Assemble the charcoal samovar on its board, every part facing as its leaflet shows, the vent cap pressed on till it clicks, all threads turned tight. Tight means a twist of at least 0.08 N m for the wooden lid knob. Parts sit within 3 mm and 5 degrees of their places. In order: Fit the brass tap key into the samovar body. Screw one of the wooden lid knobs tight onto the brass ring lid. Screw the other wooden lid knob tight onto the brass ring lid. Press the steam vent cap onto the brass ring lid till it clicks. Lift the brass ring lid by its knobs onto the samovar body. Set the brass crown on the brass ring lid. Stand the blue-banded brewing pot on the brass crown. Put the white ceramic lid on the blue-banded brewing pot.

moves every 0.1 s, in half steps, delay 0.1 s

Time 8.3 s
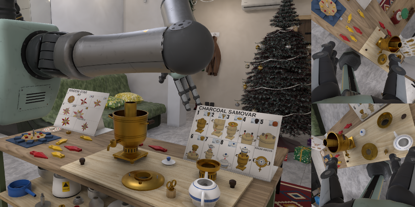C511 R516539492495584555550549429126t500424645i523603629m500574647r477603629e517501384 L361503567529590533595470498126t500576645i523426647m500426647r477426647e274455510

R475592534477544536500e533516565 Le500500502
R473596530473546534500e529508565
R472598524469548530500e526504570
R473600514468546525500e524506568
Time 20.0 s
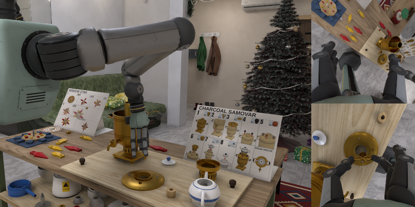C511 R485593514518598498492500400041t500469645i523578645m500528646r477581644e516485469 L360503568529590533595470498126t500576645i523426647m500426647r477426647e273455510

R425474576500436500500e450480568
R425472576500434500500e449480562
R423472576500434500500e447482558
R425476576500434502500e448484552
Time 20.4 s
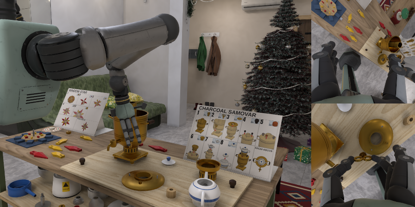C511 R470588530517598506535500406041t500469645i523578645m500528646r477581644e507482481 L360503568529590533595470498126t500576645i523426647m500426647r477426647e273455510

R428480574500434502500
R434484565502440500500
R445490554502450500500
R461496537500464500500
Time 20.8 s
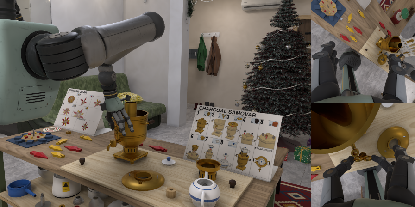C511 R453584547512598513576500435041t500469645i523578645m500528646r477581644e493479493 L360503568529590533595470498126t500576645i523426647m500426647r477426647e273455510

R476500522500476500500
R489502509502488502500
hold
hold
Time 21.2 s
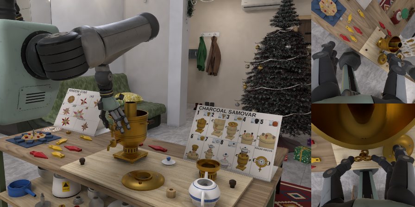C511 R450585550509598515583500444041t500469645i523578645m500528646r477581644e491479495 L360503568529590533595469498126t500576645i523426647m500426647r477426647e273455510

R500498496500500500500
hold
hold
hold
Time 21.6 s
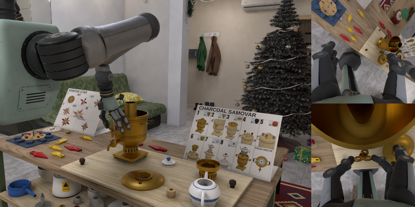C511 R450585550509598515583500444041t500469645i523578645m500528646r477581644e491479495 L360503568529590533595470498126t500576645i523426647m500426647r477426647e273455510

hold
hold
hold
R502498496
hold
R502498496
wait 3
R500498496
R502500494
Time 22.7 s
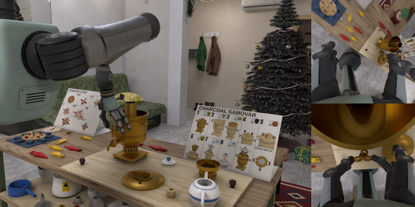C511 R450585550509598515583500444041t500469645i523578645m500528646r477581644e492479494 L360503568529590533595470498126t500576645i523426647m500426647r477426647e273455510

R503502492
R503506492
R503508492500498498500
R503512492
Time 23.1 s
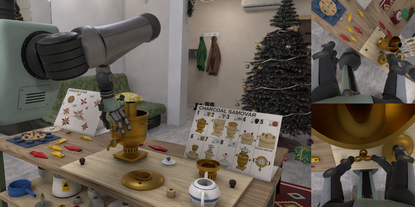C511 R451586549510598515583500445041t500469645i523578645m500528646r477581644e492480494 L360503568529590533595470498126t500576645i523426647m500426647r477426647e273455510

R502514494
R500514496
R500510498
R500506496
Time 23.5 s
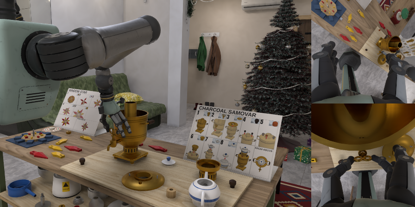C511 R451589548510598515583500445041t500469645i523578645m500528646r477581644e492482495 L360503568529590533595469498126t500576645i523426647m500426647r477426647e273455510

hold
hold
hold
hold
hold
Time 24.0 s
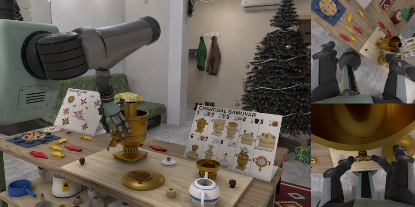C511 R451590548510598515583500445041t500469645i523578645m500528646r477581644e492482495 L360503568529590533595469498126t500576645i523426647m500426647r477426647e273455510

hold
R502504498
R500510496
R500516496
R500518496
R500514496
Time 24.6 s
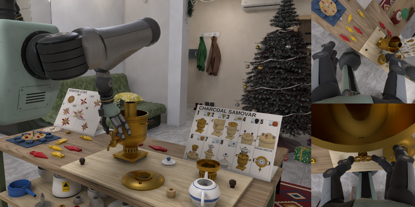C511 R451592548510598515583500445041t500469645i523578645m500528646r477581644e492484496 L360503568529590533595470498126t500576645i523426647m500426647r477426647e273455510

R500510496
hold
hold
hold
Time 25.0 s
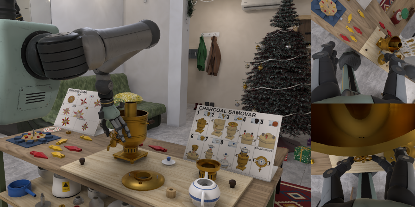C511 R451594548510598515583500445040t500470645i523578645m500528646r477581644e492485496 L360503568529590533595469498126t500576645i523426647m500426647r477426647e273455510

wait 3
R502500496
R502498494
R502498494
Rt500508499m500487497r500499500
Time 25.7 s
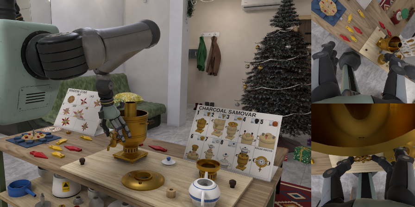C511 R451594548510598515583500445040t500469645i523578645m500528646r477581644e492485496 L360503568529590533595469498126t500576645i523426647m500426647r477426647e273455510

Rt500503500m500495499r500499500
Rt500500499m500501500r500501500
Rt500500499r500501500
Rt500500499m500501500
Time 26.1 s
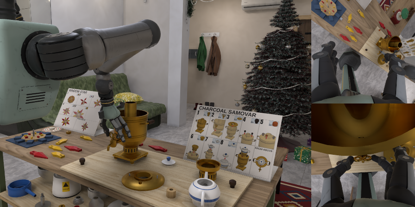C511 R451594548510598515583500445042t500468645i523578645m500528646r477580644e492485496 L360503568529590533595469498126t500576645i523426647m500426647r477426647e273455510

R500494498m500501500
R500488498t500498500m500503500
R500478498t500493500i500508496m500508500r500507496
R500468498t500491501i500514492m500509500r500514491
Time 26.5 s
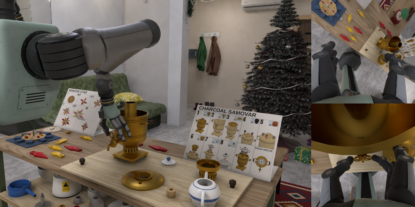C511 R451593548510598515583500445045t500467644i523578645m500530646r477581644e492484496 L360503568529590533595470498126t500576645i523426647m500426647r477426647e273455510

R500460498t500494500i500519488r500515490
R498458498i500515490r500514490e497470492
R498466498i500511492r500509493
R500478498i500507495r500506495
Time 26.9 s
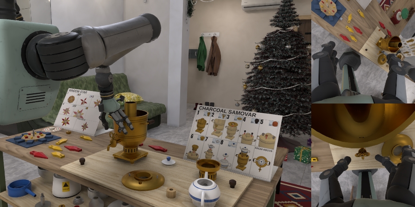C511 R451585548510598515583500445061t500460645i523595635m500538646r477596635e492479494 L360503568529590533595470498126t500576645i523426647m500426647r477426647e273455510

R500488498
R500494498i500502498r500502498
hold
Ri500502498r500502498
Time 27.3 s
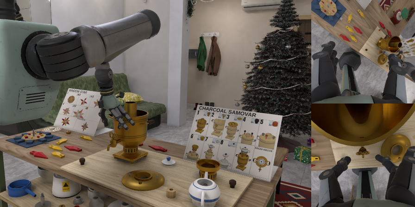C511 R451582548510598515583500445061t500459644i523601631m500539646r477601631e492477493 L360503568529590533595470498126t500576645i523426647m500426647r477426647e273455510

Ri500504497
Rr500503497
Ri500502498
hold
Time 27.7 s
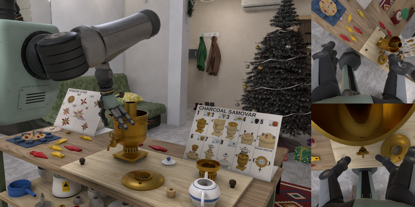C511 R451582548510598515583500445061t500459644i523603629m500539646r477600631e492477493 L360503568529590533595470498126t500576645i523426647m500426647r477426647e273455510

hold
Rt500499501i500499501m500502501r500502498
Rt500490503i500492506m500510502r500495503
Rt500477503i500482512m500523502r500486509
Rt500472501i500476514m500526500r500479512
Rt500475499i500479512m500525498r500485508
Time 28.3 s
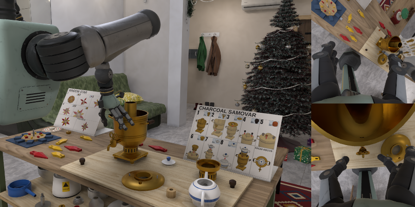C511 R451582548510598515583500445090t500446648i523591637m500554649r477589640e492477493 L360503568529590533595470498126t500576645i523426647m500426647r477426647e273455510

Rt500485498i500487507
Rt500490497r500495501
Rt500495498r500496501
Rt500497499
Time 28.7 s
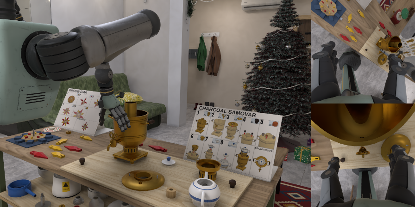C511 R451582548510598515583500445126t500427646i523575646m500573647r477577646e492477493 L360503568529590533595470498126t500576645i523426647m500426647r477426647e273455510

R497496494500496500500t500502500i500496500m500497500r500496501
R487494487500488502500t500507500i500493500m500493500r500493500
R470488477500478502500t500510500i500490500m500491500r500490500
R450482468500464500500t500510500i500490500m500490500r500489500
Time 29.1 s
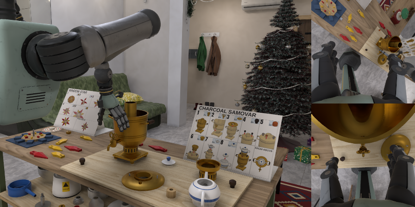C511 R449581547508598515587500450121t500429646i523568647m500568647r477569647e492476492 L360503568529590533595470498126t500576645i523426647m500426647r477426647e273455510

R433486460500452500500t500509500i500490500m500490500r500490500
R423496460498446500500t500507500i500490500m500490500r500489500
R420514467498446502500t500506499i500489499m500490499r500489499
R423538480500450502500t500506499i500489500m500490500r500489500
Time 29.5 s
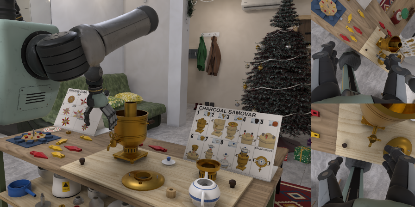C511 R436579540504598517598500479101t500439646i523557647m500557647r477557647e489474494 L360503568529590533595470498126t500576645i523426647m500426647r477426647e273455510

R430558492500458500500t500507499i500489500m500489500r500489500
R438572503500462500500t500508499i500489500m500489500r500489500e450544544
R448578518500466500500t500509500i500489500m500489500r500488500
R461580531500468500500t500509500i500489500m500489500r500488500
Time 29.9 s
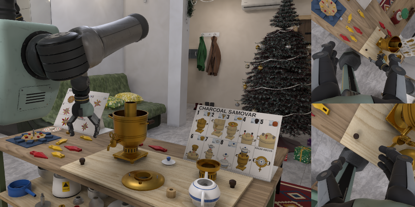C511 R419593538497599517599500516078t500447645i523543647m500543647r477542646e478483504 L360503568529590533595470498126t500576645i523426647m500426647r477426647e274455510

R479576540500474500500t500510500i500488500m500488500r500488500
R492566546500480502500t500510500i500490500m500489500r500494500
R501550538500486502500t500510500i500495500m500495500r500495500
R502534526502490500500t500510500i500496500m500496500r500496500
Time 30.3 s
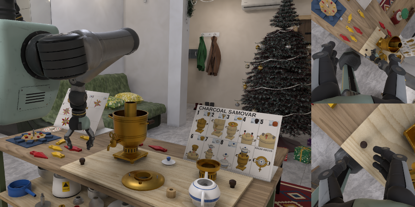C511 R414607546494599516595500532058t500456645i523531647m500532647r477531647e473492508 L360503568529590533595469498126t500576645i523426647m500426647r477426647e274455510

R501518516502494500500t500511500e498526504
Rt500501500r500499500
Rt500504499i500497499m500496499r500497499
Rt500502500i500499500m500499500r500499500
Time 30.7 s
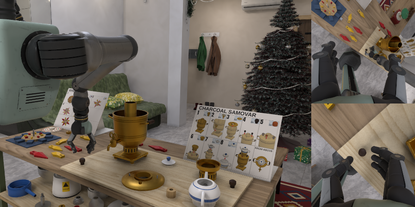C511 R414612551493599516593501537045t500465645i523527647m500528647r477528647e472497509 L360503568529590533595469498126t500576645i523426647m500426647r477426647e273455510

Rt500505500i500501500
Rt500501500i500501500
Rt500505499i500498500m500498500r500498500
Rt500501500i500501500m500501500r500501500
Rt500502500i500499500m500499500r500499500
Ri500501500m500501500r500501500
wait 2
R498504498
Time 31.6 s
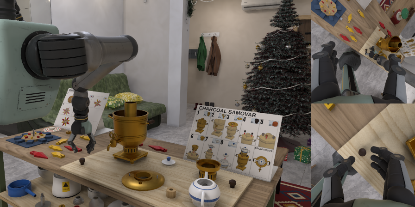C511 R414612551493598516593501537039t500471645i523527646m500527647r477527646e472497509 L360503568529590533595470498126t500576645i523426647m500426647r477426647e274455510

R498512496
R496520496e500528502
R496526498e504544502
R498532498502500498500e498540502
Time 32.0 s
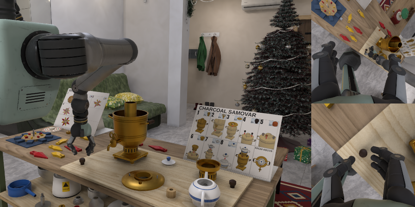C511 R413616551493598516593501536039t500471645i523527646m500527647r477527646e471500509 L360503568529590533595469498126t500576645i523426647m500426647r477426647e273455510

R500534496e494530501
R500528498
R500522498
R500518496
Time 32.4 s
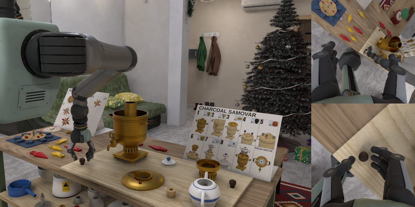C511 R413623551494598516593500537039t500471645i523527646m500527647r477527646e471507509 L360503568529590533595469498126t500576645i523426647m500426647r477426647e273455510

R500510496500500500500t500501500i500499500m500498500r500499500e502520498
Rt500505500i500495500m500494500r500495500e506516497
Rt500508500i500492500r500492500
R500498498t500510500i500495500m500495500r500495500
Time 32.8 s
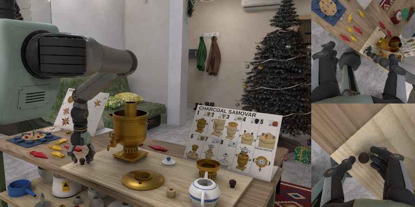C511 R413625551494598516593500537031t500474645i523523647m500523647r477523646e471511509 L360503568529590533595470498126t500576645i523426647m500426647r477426647e273455510

R498500498t500504500i500495500m500495500r500495500
R496498498t500504500i500495500m500495500r500495500
Rt500501500i500499500m500498500r500499500
Rt500505498i500499499m500497498r500499499
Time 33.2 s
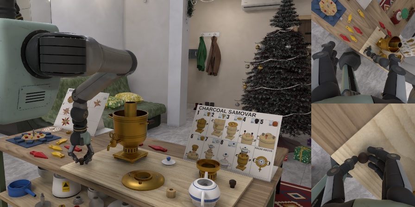C511 R413625551494598516593500537024t500478645i523518647m500520647r477518646e471511509 L360503568529590533595469498126t500576645i523426647m500426647r477426647e273455510

R500498496t500509497i500498499m500496498r500498499
R498498496
Rt500508497i500497499m500493498r500497499
Rt500507498i500497499m500491498r500497499
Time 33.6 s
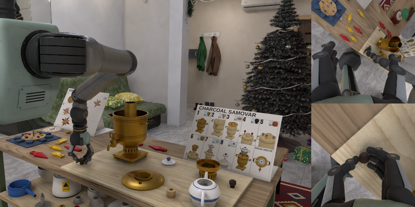C511 R412625550494598516593500537022t500482644i523516646m500522647r477516645e471511509 L360503568529590533595470498126t500576645i523426647m500426647r477426647e273455510

Rm500490497
hold
Ri500499500m500489497r500499500
Rt500507498i500499500r500499500
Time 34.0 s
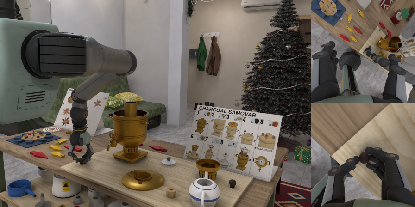C511 R412625550494598516593500537022t500483644i523514645m500522647r477514645e471511509 L360503568529590533595470498126t500576645i523426647m500426647r477426647e273455510

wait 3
R502492494
R505484488500502500500
R512474473500506500500
R520468453500510502500
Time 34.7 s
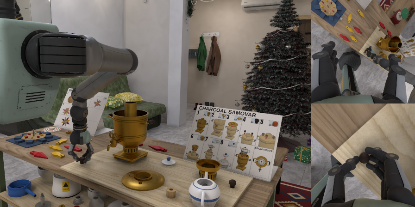C511 R414622548494598516594500535022t500483644i523514645m500522647r477513645e473509509 L360503568529590533595469498126t500576645i523426647m500426647r477426647e273455510

R534462431500516502500
R541460413500520500500
R548460406500522500500
R554464406500524500500
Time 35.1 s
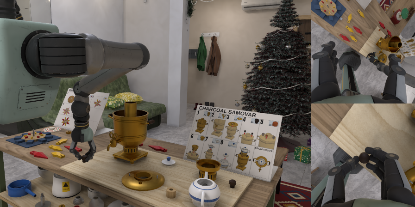C511 R421615534495598517597500524022t500483644i523514645m500522647r477513645e483504504 L360503568529590533595469498126t500576645i523426647m500426647r477426647e273455510

R568470411500524500500
R579478420498522500500i500499500m500488497r500499500
R592486433498520500500
R599490444500518500500
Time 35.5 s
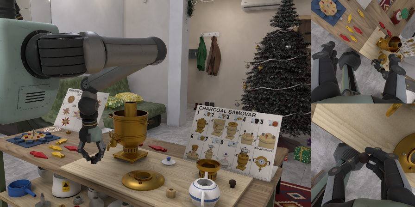C511 R437609516498598518600501506022t500483644i523513645m500522647r477513645e498500494 L360503568530590533595469498126t500576645i523426647m500426647r477426647e273455510

R605494446500518500500e578484406
R607494449498520500500e573484396
R605496448498520500500e572504376
R602496450500518500500e565518363
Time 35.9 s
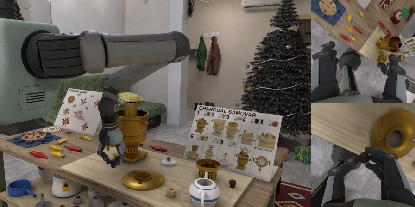C511 R463608504501598517600501490022t500482644i523513645m500522647r477513645e519497466 L360503568530590533595469498126t500576645i523426647m500426647r477426647e273455510

R604500460500518500500e551528364
R604504476500518500500e536526383
R598512502498516500500
R592518526500516498500
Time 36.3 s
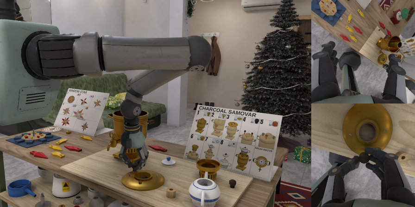C511 R483608499503599517598501478022t500482644i523513645m500522647r477513645e527501444 L361503567529590533595469498126t500576645i523426647m500426647r477426647e273455510

R579522541500514498500
R566520546500510500500
R545514538500508500500
R528510524m500487496
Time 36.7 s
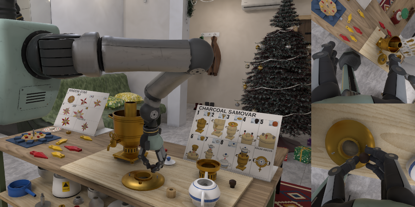C511 R500613509505599516595501469022t500482644i523513645m500522647r477513645e527504442 L361503568529590533595470498126t500576645i523426647m500426647r477426647e273455510

R513504509
hold
hold
hold
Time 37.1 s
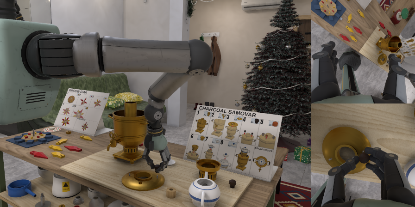C511 R502614510505599516595500469022t500482644i523513645m500522647r477513645e527504443 L361503567529590533595470498126t500576645i523426647m500426647r477426647e273455510

hold
hold
R498498500
R496498502
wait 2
